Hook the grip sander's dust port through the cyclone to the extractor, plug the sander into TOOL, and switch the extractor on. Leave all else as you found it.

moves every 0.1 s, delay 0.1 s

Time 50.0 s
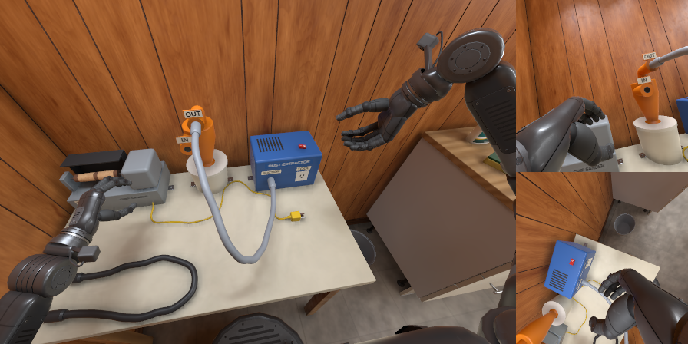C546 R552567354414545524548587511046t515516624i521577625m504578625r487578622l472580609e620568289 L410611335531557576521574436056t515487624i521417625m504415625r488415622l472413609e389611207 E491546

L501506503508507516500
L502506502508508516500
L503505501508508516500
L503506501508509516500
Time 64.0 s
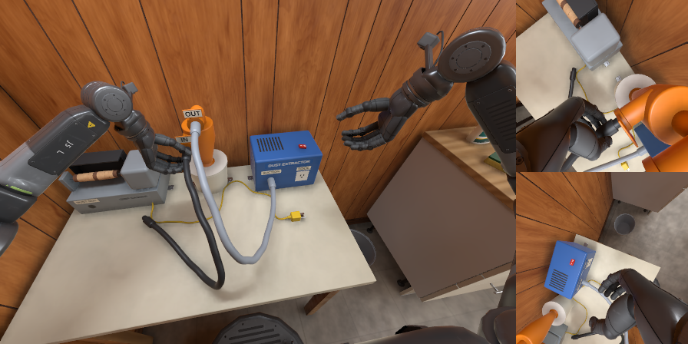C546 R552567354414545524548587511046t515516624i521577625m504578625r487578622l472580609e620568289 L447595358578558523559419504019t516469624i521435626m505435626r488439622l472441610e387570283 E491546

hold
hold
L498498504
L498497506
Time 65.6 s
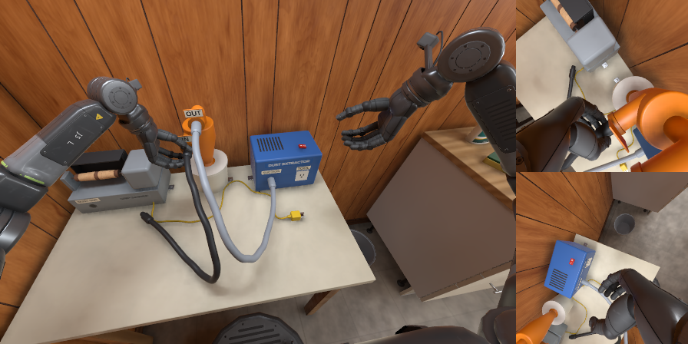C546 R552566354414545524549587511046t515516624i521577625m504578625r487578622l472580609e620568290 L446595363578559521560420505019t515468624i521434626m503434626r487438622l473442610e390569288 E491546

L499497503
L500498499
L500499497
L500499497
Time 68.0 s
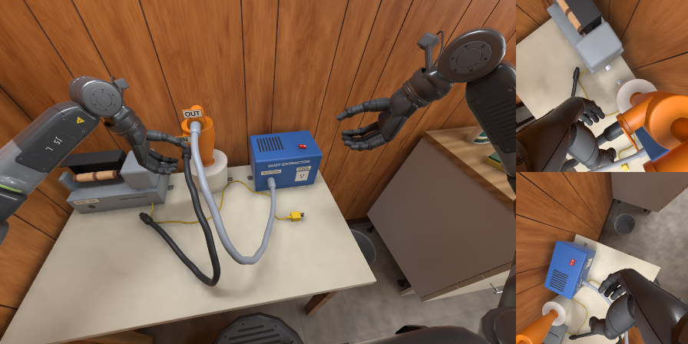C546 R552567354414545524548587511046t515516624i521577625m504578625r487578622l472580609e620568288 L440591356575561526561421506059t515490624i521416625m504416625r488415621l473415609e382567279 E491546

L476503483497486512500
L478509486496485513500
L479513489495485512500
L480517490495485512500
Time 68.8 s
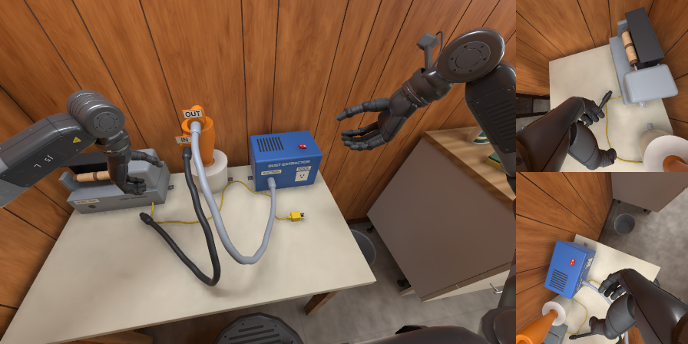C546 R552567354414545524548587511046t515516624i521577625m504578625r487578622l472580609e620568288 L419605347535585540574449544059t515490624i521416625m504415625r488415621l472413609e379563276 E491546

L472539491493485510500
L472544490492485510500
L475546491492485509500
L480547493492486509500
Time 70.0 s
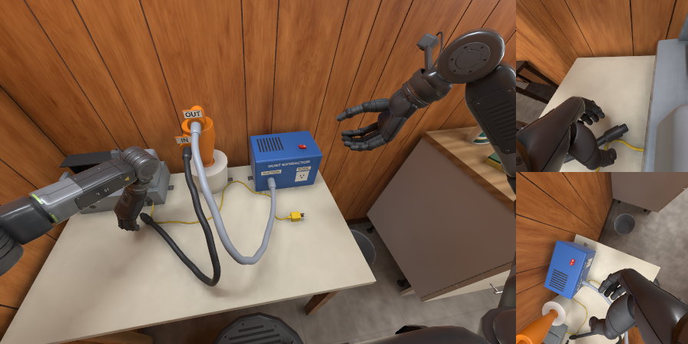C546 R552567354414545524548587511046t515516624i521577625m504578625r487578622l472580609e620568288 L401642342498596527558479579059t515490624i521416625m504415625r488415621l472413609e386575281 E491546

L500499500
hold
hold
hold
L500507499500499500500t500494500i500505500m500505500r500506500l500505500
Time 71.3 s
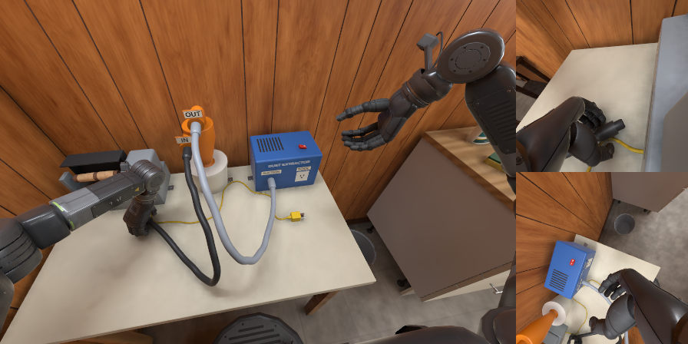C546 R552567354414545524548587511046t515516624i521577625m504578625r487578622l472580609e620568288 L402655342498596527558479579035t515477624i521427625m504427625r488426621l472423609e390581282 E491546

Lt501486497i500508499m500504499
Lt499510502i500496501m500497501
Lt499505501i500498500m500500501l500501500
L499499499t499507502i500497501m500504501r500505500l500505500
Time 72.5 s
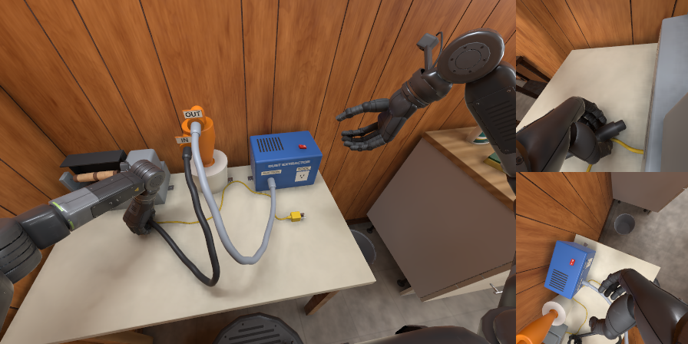C546 R552567354414545524548587511046t515516624i521577625m504578625r487578622l472580609e620568288 L401655342498596527558479579021t516469623i521433624m504434626r488436621l472433609e390581282 E491546

Lt505458476m501518491
Lt505458476i499526490m501522491r500503500l501503500
Li499527490m501523490
Lt506456474m500521492r500503500l500503500
Lt506455472i499528489m500522491r500504500l500503500
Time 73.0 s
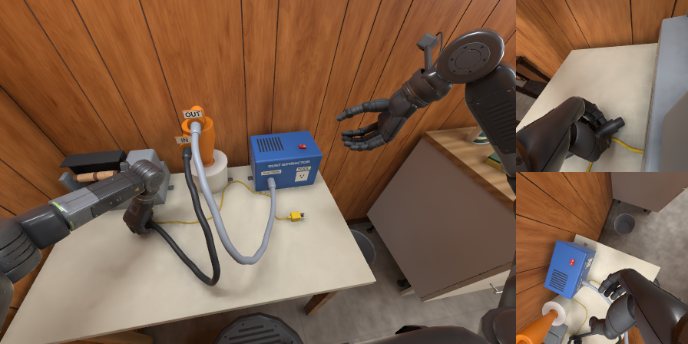C546 R552567354414545524548587511046t515516624i521577625m504578625r487578622l472580609e620568288 L401654342498596527558479579019t516468623i521433625m505434626r488438622l473437609e390581282 E491546

hold
hold
hold
Lt505454472i504529489r500503499l500502500
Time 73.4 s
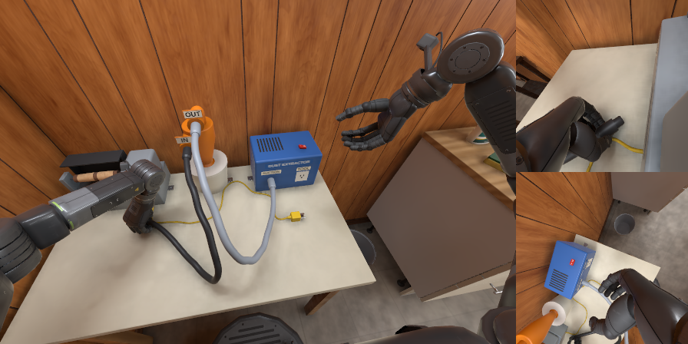C546 R552567354414545524548587511046t515516624i521577625m504578625r487578622l472580609e620568288 L401654342497596527558479579018t517467623i516433624m504435627r487440622l473439609e390581282 E491546

hold
hold
Lm500523490r500504499
hold
L498494498
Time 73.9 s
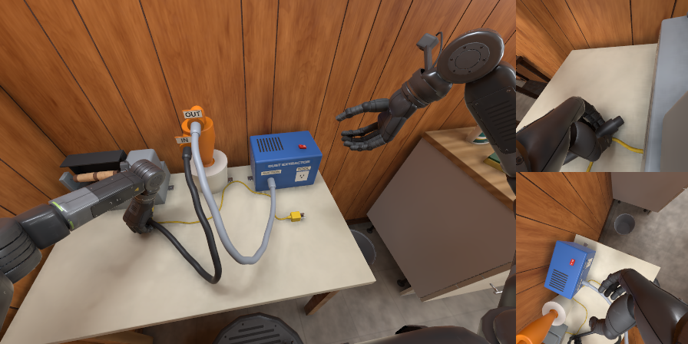C546 R552567354414545524548587511046t515516624i521577625m504578625r487578622l472580609e620568288 L401654342497596527558479579017t518467623i515433625m500436627r487441622l472441609e390581282 E491546

L497485498t505453471i505530488l500501500
L490477499502503499500
L481474499504509499500
L467476496505514498500i504533487m506521490r501502500l500501500
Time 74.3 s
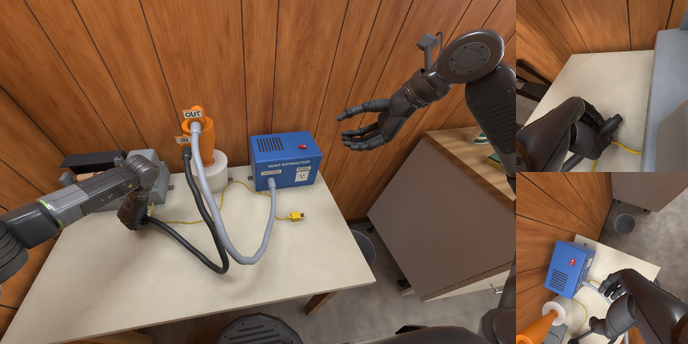C546 R552567354414545524548587511046t515516624i521577625m504578625r487578622l472580609e620568288 L398647342500596530562477575016t522465623i517431625m499437627r487443621l472442609e385576278 E491546

L456477494506517497500
L448481491506517497500
L444484488506517497500
L444487486506516497500
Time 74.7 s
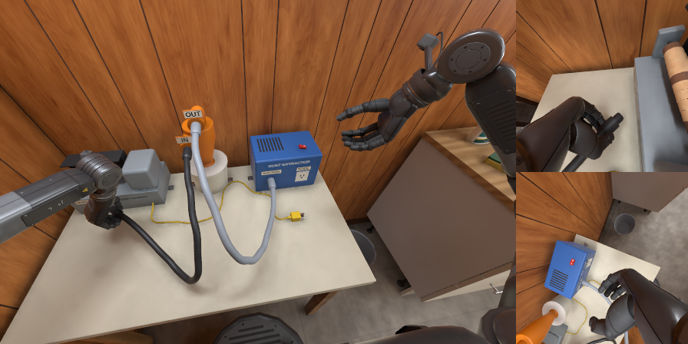C546 R552567354414545524548587511046t515516624i521577625m504578625r487578622l472580609e620568288 L378639340511593536577469556016t524465623i518431626m503436627r488444622l472443609e372569263 E491546

L443490484505516496500
L447496482505516496500
L452502480506517496500
L465510481505519495500
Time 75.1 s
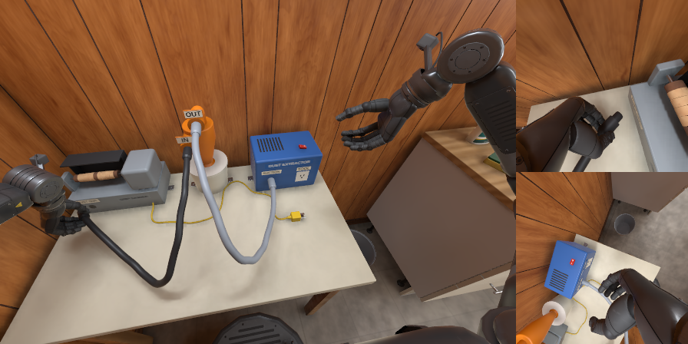C546 R552567354414545524548587511046t515516624i521577625m504578625r487578622l472580609e620568289 L356637333526589539586461533015t526464622i517431626m503438627r488445622l472443609e365565246 E491546

L481517485505519495500
L493521496505518495500
L500522508504517495500
L502517517502513496500
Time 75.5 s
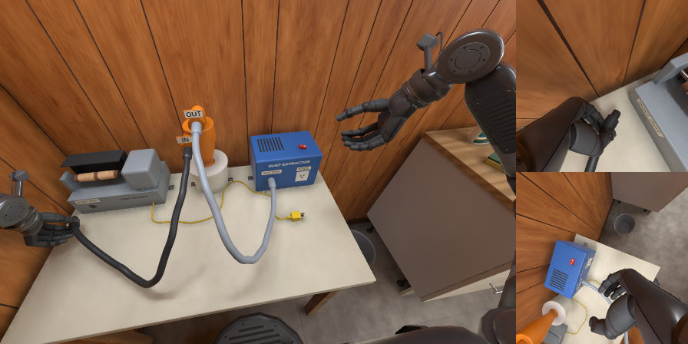C546 R552567354414545524549587511046t515516624i521577625m504578625r487578622l472580609e620568289 L352645331542583536588453508011t531461621i516431626m503440627r488445622l472443609e364566242 E491546

L501510519501508498500t492459473i503535486m502519490l500501500
L500504514
L500501506t492463475i503533486
Lt494480487i500521490m499504499r500503500l500502500
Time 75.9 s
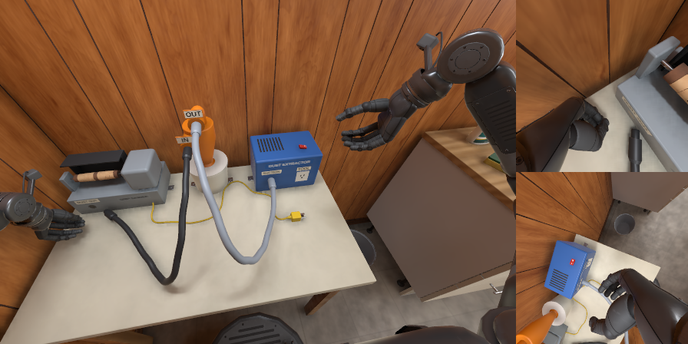C546 R552567354414545524549587511046t515516624i521577625m504578625r487578622l472580609e620568288 L352648336546582533587451501000t529442613i520445623m505458617r488445622l472444609e366569247 E491546

L501499499l500502500
Lt487518512i502497503m499491508r500504500l500503500
Lt487517511
Lt487515509i502500502
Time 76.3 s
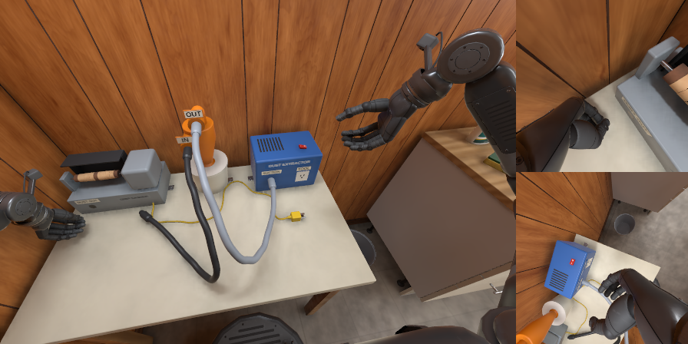C546 R552567354414545524549587511046t515516624i521577625m504578625r487578622l472580609e620568289 L352649336546582533587451501000t527447620i520442625m504452624r488449622l472447609e366569247 E491546

Li501505500
Li500506500
Li500506499
L503496499500499500500t500486494i499508496m500504498
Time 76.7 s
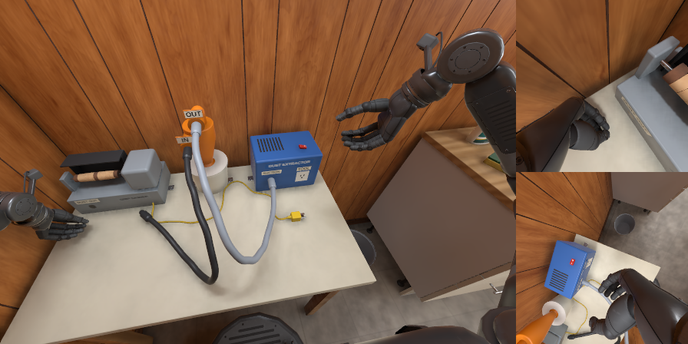C546 R552567354414545524549587511046t515516624i521577625m504578625r487578622l472580609e620568289 L352649336546582533587451501000t516457624i521446626m504450625r488449622l472447609e366569247 E491546

L506491499499497501500t503469484i498517492m501508496
L506491499t502477490i499511495m500506497
Lt501488496i500507498m500503499
Lt501499499i503503499m499500500
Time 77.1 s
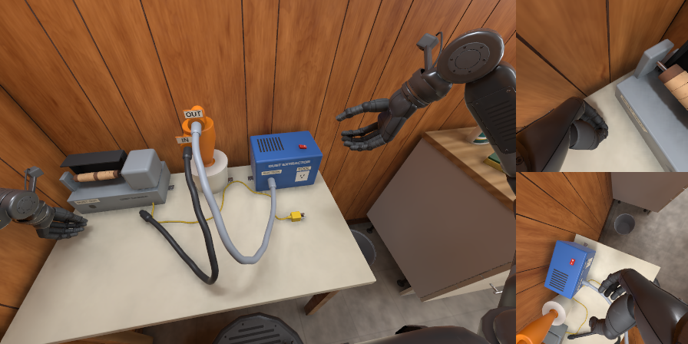C546 R552567354414545524549587511046t515516624i521577625m504578625r487578622l472580609e620568289 L354646336544583534588452504000t515453623i520445626m504451625r488450622l472447609e365568247 E491546

Lt500501499i501502499m500499500
Lt500504500i501498500m500498500
Lt499517503i501484503m499488503r501505495l501502499
Lt498534504i502469503m500469505r503515479l507511490
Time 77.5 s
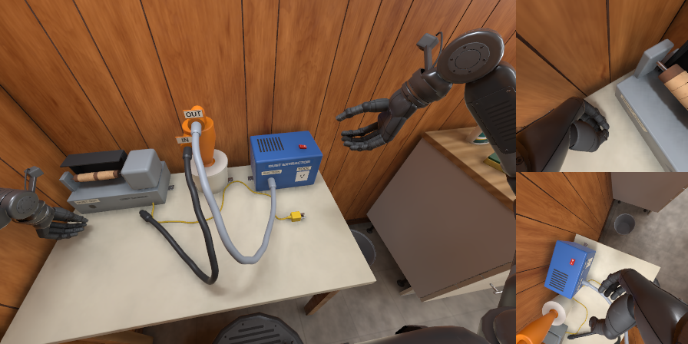C546 R552567354414545524549587511046t515516624i521577625m504578625r487578622l472580609e620568289 L354646336544583534587452504000t515459624i522441626m503448625r488451621l472447609e366568247 E491546

Lt500544502i501463501m501458503r503515458l510518471
Lt501538498i501467497m502461499r501506456l506512458
Lt501525496i501479495m503477497r499495468l500502463
Lt500515497i501488497m502486497r499494486
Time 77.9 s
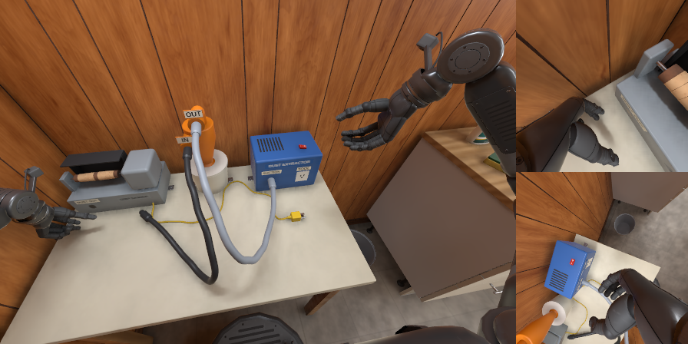C546 R552567354414545524549587511046t515516624i521577625m504578625r487578622l472580609e620568289 L354646336544583534587452504088t515504625i523400626m505402628r490463572l480464568e365568247 E491546

Lt500508498m502491498
Ll500499497
Lt500499500i500503501m500499499r500500499
L506497501499498501500t500493501i500510501m500507499l500500499
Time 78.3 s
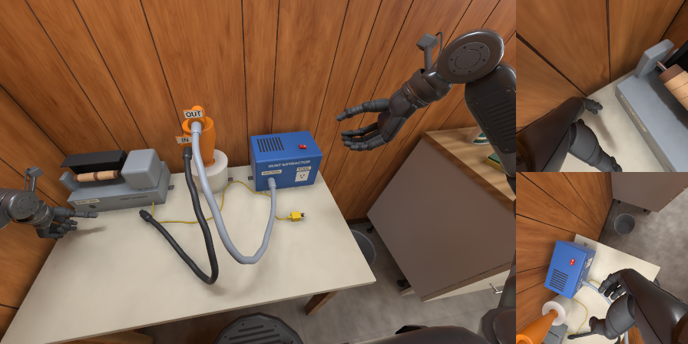C546 R552567354414545524549587511046t515516624i521577625m504578625r487578622l472580609e620568289 L354646336544583534587452504096t515512623i524395624m507394626r490460567l479461560e365568247 E491546

L514495504498495502500t500488501i500515501m500512500
L526491508496491502500t500485501i500512500m500512500
L535489510494487503500t500487500i500510499m500512500
L541486512493485504500t500494500i500505500m500511500
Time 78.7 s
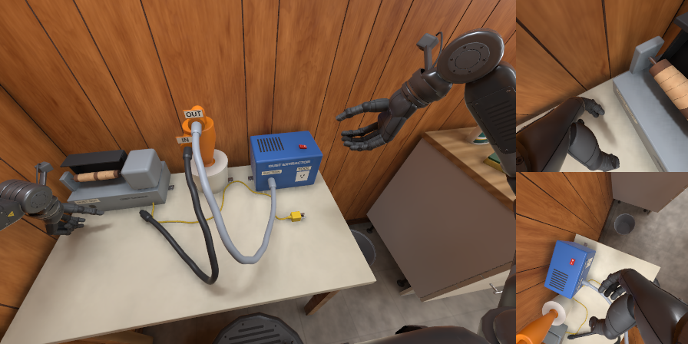C546 R552567354414545524549587511046t515516624i521577625m504578625r487578622l472580609e620568289 L363644339538586534588455517072t515496624i524411625m506408625r490460566l479461560e367568251 E491546

L544486511492484505500t500494500i500505500m500505500
L544487510492483505500i500502500m500501500
L543489508492483504500t500485499i499507500m500504499r500499498l500500499
L540492507492483504500t500498500i500502500m500502500r500499500l501500500
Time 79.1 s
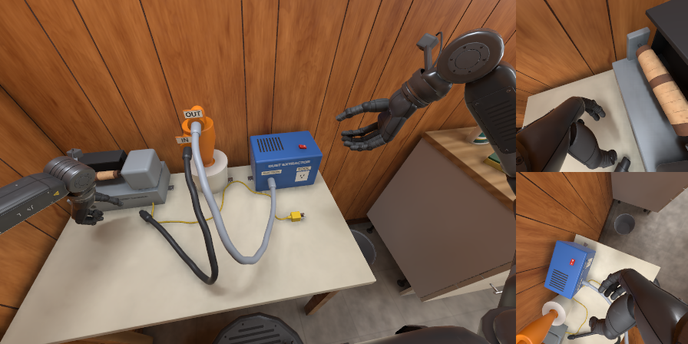C546 R552567354414545524549587511046t515516624i521577625m504578625r487578622l472580609e620568289 L380639343523592532583464543059t515489624i524416625m506414625r490460566l479461559e372569264 E491546

L537494506492483504500t500502500i500499500
L534498504492483504500r500500501
L531501503492483504500i500498500
L525505501493484504500t500501500
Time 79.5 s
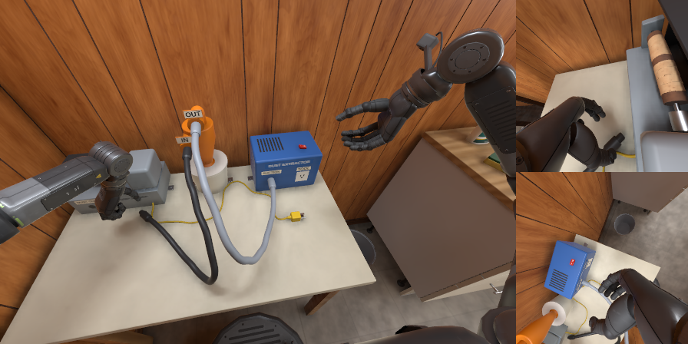C546 R552567354414545524549587511046t515516624i521577625m504578625r487578622l472580609e620568288 L394638345510596525571475565060t515491624i524416625m506415625r490459566l479461560e382572278 E491546

L520508500494485504500
L513509498495488503500
L507508498496492502500
L502505498498496501500
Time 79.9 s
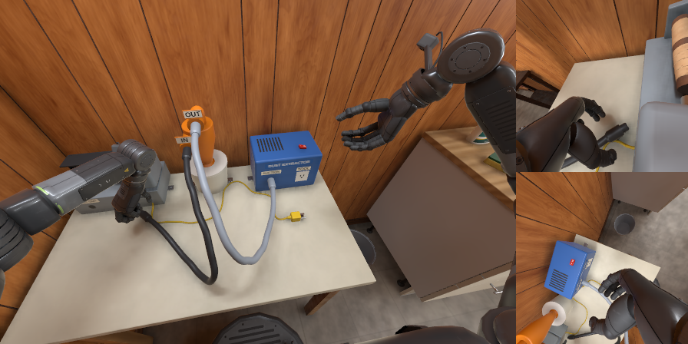C546 R552567354414545524548587511046t515516624i521577625m504578625r487578622l472580609e620568288 L400642345502598519560484579060t515491624i524415625m506415625r490459566l479461560e390575284 E491546

hold
hold
L499507500t500498500i500502500m500502500
L499516500t500492500i500508500m500507500
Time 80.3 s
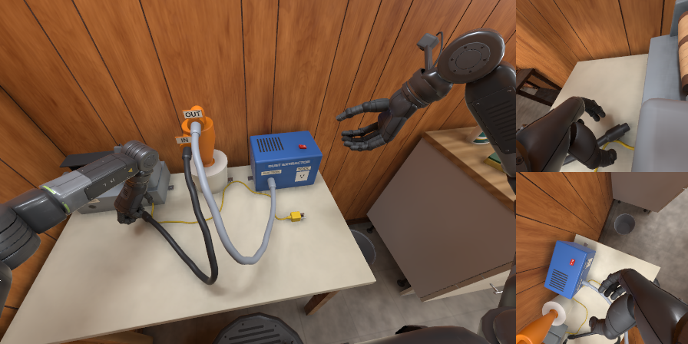C546 R552567354414545524548587511046t515516624i521577625m504578625r487578622l472580609e620568288 L400643345501598518559485579060t515491624i524416625m506416625r490459566l479461560e391576285 E491546

L499522500t500498500i500501500m500501500
L499523500500499500500t501485499i500507500m500507499r500500499l500500499
L499520499t500499500i500502500m500502500r500501500l499500500
L499515499t500496500i500505500m500505500
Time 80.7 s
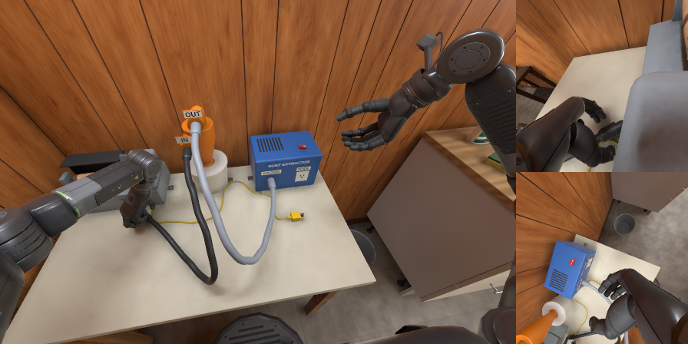C546 R552567354414545524549587511046t515516624i521577625m504578625r487578622l472580609e620568288 L400653345501598518558485580043t516480624i524422625m506422625r490460566l479461559e394580286 E491546

L499508499t500498500i500502500m500501500
Lt502476494i499512498m500511497r500499498l501500498
Lt500499500i500502500m500502500r500499500l501500500
Lt500490498i500506499m500506499r500500499l501500500
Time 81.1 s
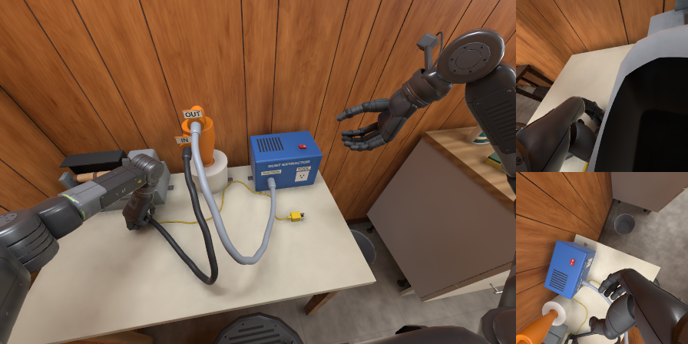C546 R552567354414545524548587511046t515516624i521577625m504578625r487578622l472580609e620568288 L400655345501598518558485580025t516469622i523430625m506429624r490460565l479461558e395581286 E491546

Lt499513503i501496501m500497502r500500501l500500501
Lt499508501
Lt499501501i500503501m500503501
Lt500495500i500505500
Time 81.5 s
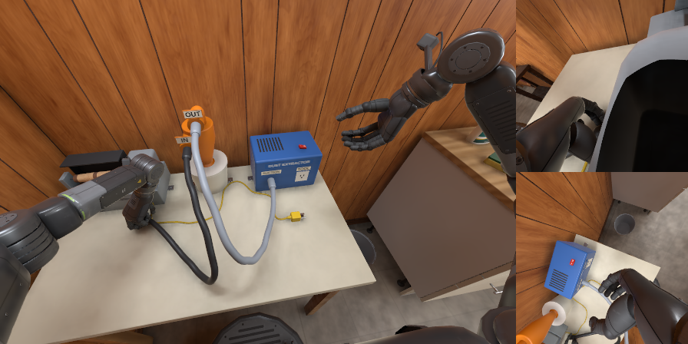C546 R552567354414545524548587511046t515516624i521577625m504578625r487578622l472580609e620568288 L400655345501598518558485580036t515479624i524427626m506427625r490460566l479461559e395581286 E491546

Li500506500m500505500
Lt500495500i500506500m500505500
Lt500496500i500506500m500505500
Lt500496500i500506500m500505500
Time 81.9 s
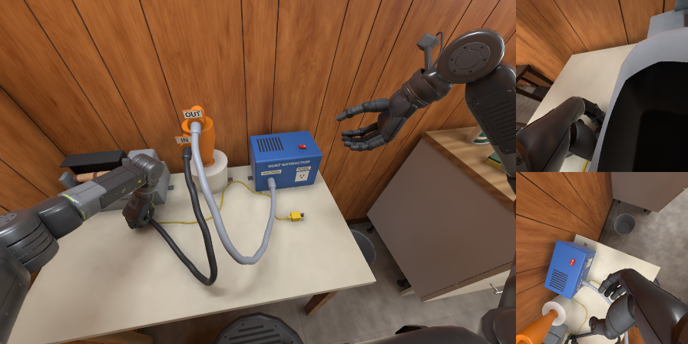C546 R552567354414545524548587511046t515516624i521577625m504578625r487578622l472580609e620568288 L400655345501598518558485580024t515473625i524434626m506434626r490460566l479461559e395581286 E491546

Lt500498499i500503499m500501499
Lt502484495i498509497m500508497r500500499l500500499
L500499499t503470489i497516494m499514494r500500497l500500497
Lt505462484i497520493m499518492l501500497
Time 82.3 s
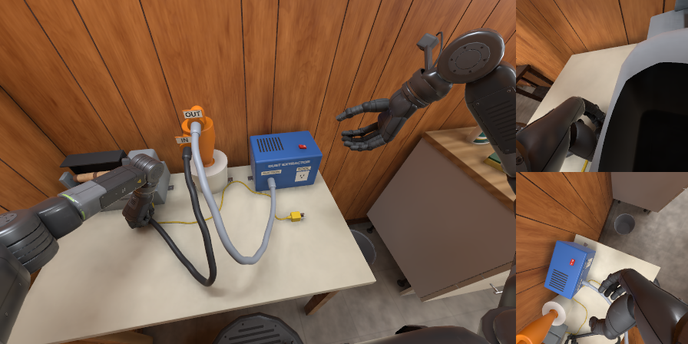C546 R552567354414545524548587511046t515516624i521577625m504578625r487578622l472580609e620568288 L400655345501598518558485580020t515472624i524436625m507436625r490460565l479461558e395581286 E491546

Lr500500497
Lr500500497l501499498
Ll500500498
Lr500500497l500500498
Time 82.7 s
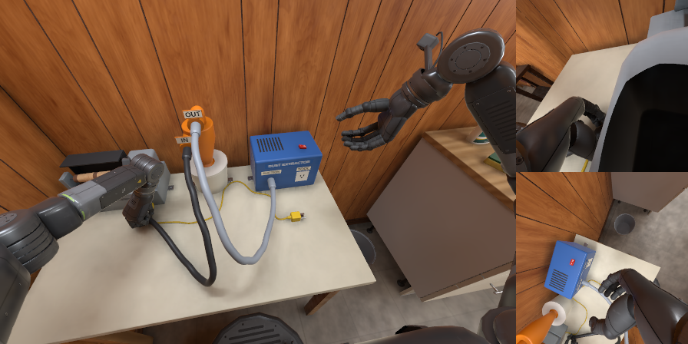C546 R552567354414545524548587511046t515516624i521577625m504578625r487578622l472580609e620568288 L400655345501598518558485580019t515471624i524437625m507437625r491460561l479460555e395581286 E491546

Li496520493r500500497l500500498
L499495499
L498486499t505463483m498518492r499499497l500499498
L494478498502503499500
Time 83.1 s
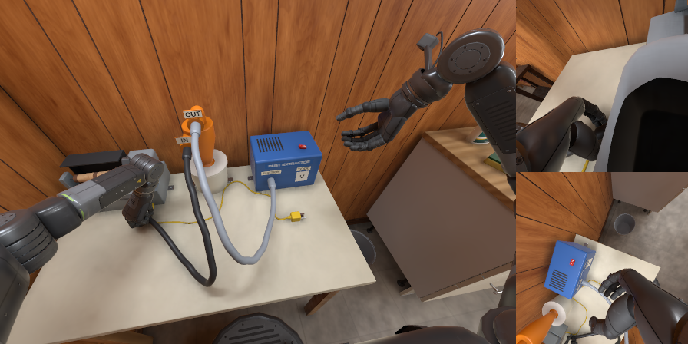C546 R552567354414545524548587511046t515516624i521577625m504578625r487578622l472580609e620568288 L399653345501598518558485580019t515471624i523437626m506437625r490460558l479460553e394580286 E491546

L487473495504507498500
L476473492505511497500i498521492r500499499l500499499
L464475489506514496500
L455479486507515495500
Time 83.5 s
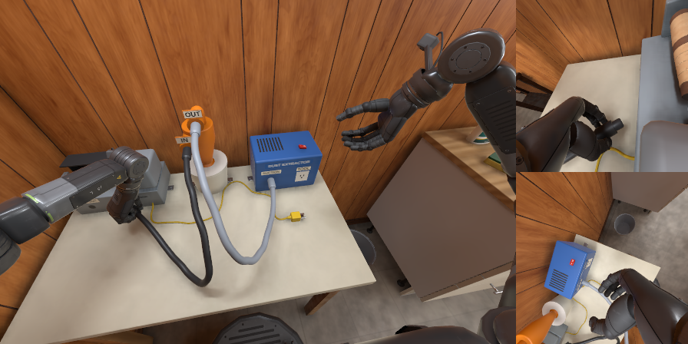C546 R552567354414545524548587511046t515516624i521577625m504578625r487578622l472580609e620568288 L391642343508597524568477569019t515471624i523436626m504437625r490458557l478459552e382573277 E491546

L450483484506513495500r500498499
L448487483505512496500
L448490482505512496500
L459493485504509497500
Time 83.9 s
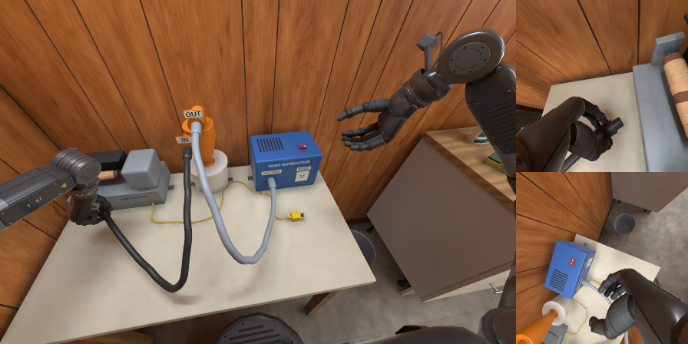C546 R552567354414545524548587511046t515516624i521577625m504578625r487578622l472580609e620568288 L373637338518594529577468556018t517470624i523437626m504438625r490457556l478458551e373569264 E491546

L480496492t502476488m501510495
Lt501484492i498514494m501503499
hold
L501499500500501501500t502483492i497515494m500503500
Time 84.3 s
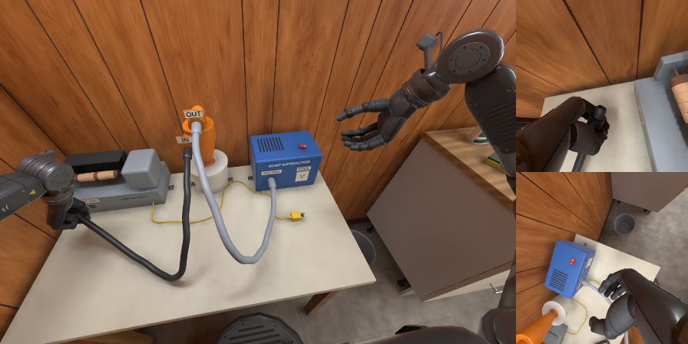C546 R552567354414545524549587511046t515516624i521577625m504578625r487578622l472580609e620568289 L365636335521593530579465550000t518452619i524445623m506453619r490457556l478458551e368566256 E491546

Lt502482491i496516494m499504499
Lt502481491
Lt502481490i498518492m500504498
Lt502480490
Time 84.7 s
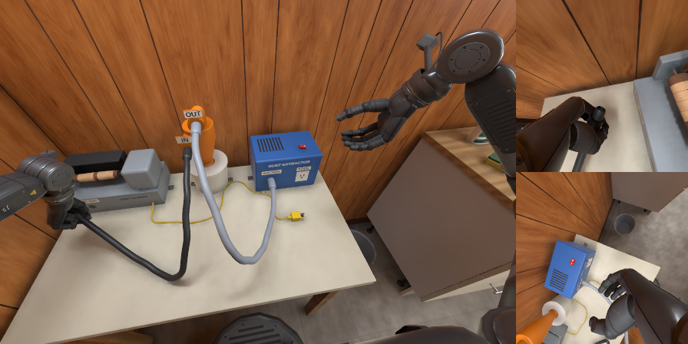C546 R552567354414545524549587511046t515516624i521577625m504578625r487578622l472580609e620568289 L365636335521593530580466550000t517452620i521445625m505454619r490456556l478458551e368567256 E491546

Lt502480489i498519491m500504498
Lt502479489i497518492
Li495518492m499504498
Li493515493
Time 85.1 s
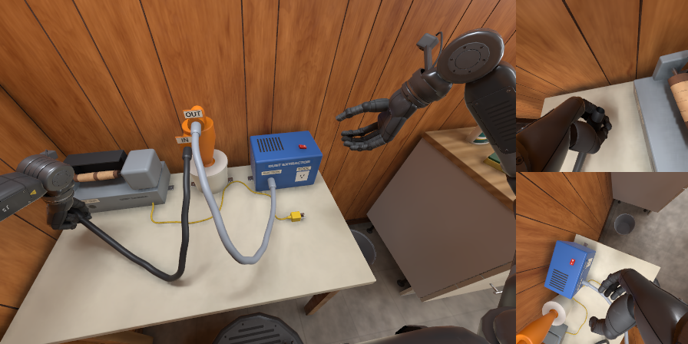C546 R552567354414545524549587511046t515516624i521577625m504578625r487578622l472580609e620568288 L365636335521593530580466550000t518451620i527450623m505456618r490456555l478458551e368567256 E491546

Lt502479489m500504499
Lt503480489i493514493
Lt504480489i496518491
Li496519491
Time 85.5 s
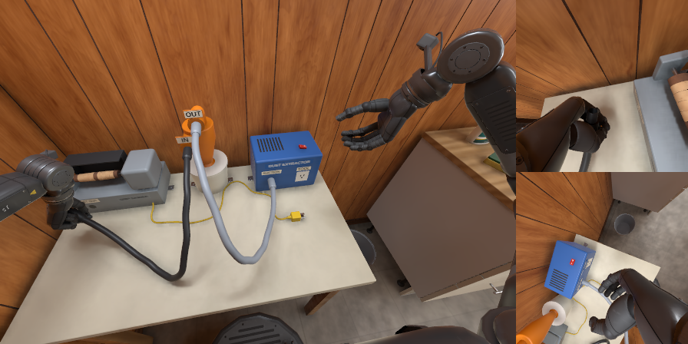C546 R552567354414545524549587511046t515516624i521577625m504578625r487578622l472580609e620568289 L365636335521593530580466550000t517450619i526449624m505457619r490456555l478458551e368566256 E491546

L500499499t503480489
Lt504480489
hold
Li495519491
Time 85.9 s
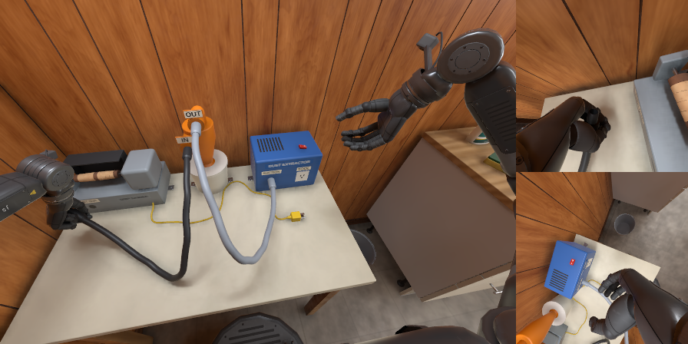C546 R552567354414545524549587511046t515516624i521577625m504578625r487578622l472580609e620568289 L365636335521593530580466550000t517450620i524448624m505458619r490456555l478458551e368566256 E491546

hold
hold
hold
Li496520490m500502499
Lt506479489
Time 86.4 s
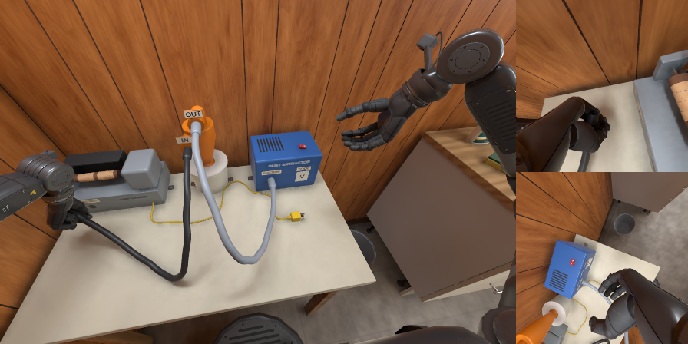C546 R552567354414545524549587511046t515516624i521577625m504578625r487578622l472580609e620568289 L365636335521593530580466550000t516450620i523447625m505458618r490456555l478458551e368566256 E491546

hold
Lt505479488i495520490
Lt505478488i495521490
Lm499503499
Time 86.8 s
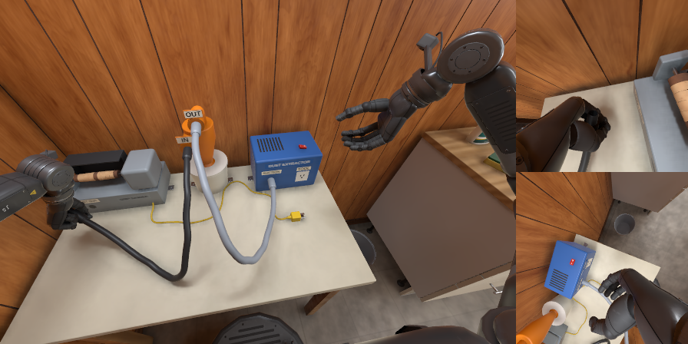C546 R552567354414545524549587511046t515516624i521577625m504578625r487578622l472580609e620568289 L365636335521593530580466550000t517450620i524448625m506458619r490456555l478458551e368566256 E491546

Li494521489
Li495522489
Lt505477487
Li494522489
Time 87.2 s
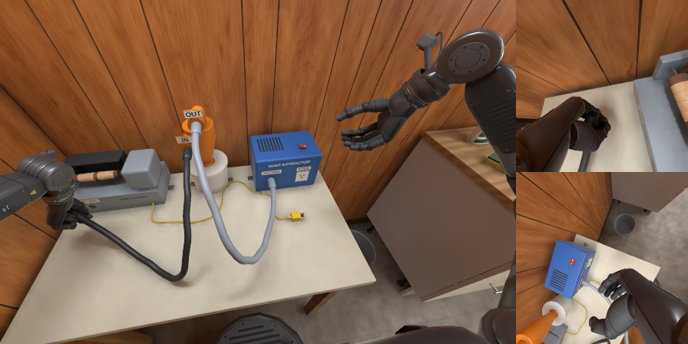C546 R552567354414545524549587511046t515516624i521577625m504578625r487578622l472580609e620568289 L365636335521593530580466550000t517451620i524448625m506459619r490456555l478458551e368566256 E491546

Lt506477487
hold
Li494523488m499503498
hold
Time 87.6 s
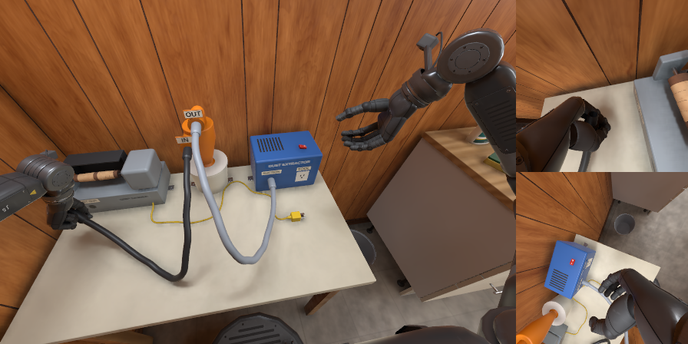C546 R552567354414545524549587511046t515516624i521577625m504578625r487578622l472580609e620568289 L365636335521593530580466550000t517451621i524448625m506459619r490456555l478458551e368566256 E491546

hold
Lt506476487
hold
Li493523488
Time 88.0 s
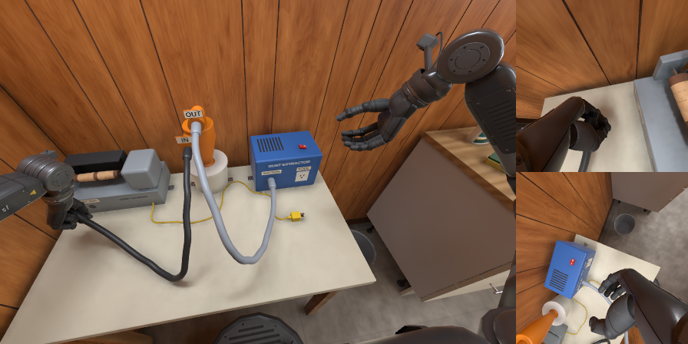C546 R552567354414545524549587511046t515516624i521577625m504578625r487578622l472580609e620568289 L365636335521593530580466550000t517451621i524448625m506459619r490456555l478458551e368566256 E491546

hold
hold
Lt507476486i493524487
hold
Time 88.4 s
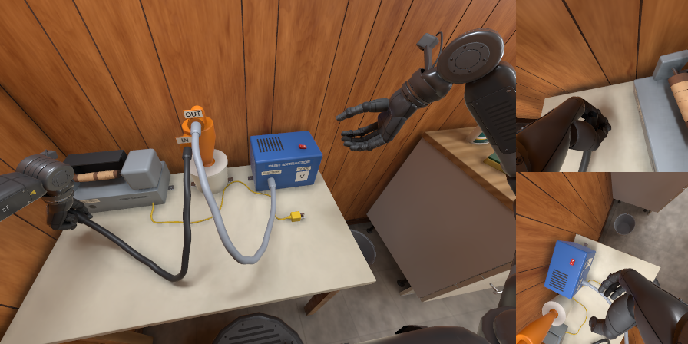C546 R552567354414545524549587511046t515516624i521577625m504578625r487578622l472580609e620568289 L365636335521593530580466550000t517451621i525449625m506459619r490456555l478458551e368566256 E491546

hold
Li493524487
hold
hold
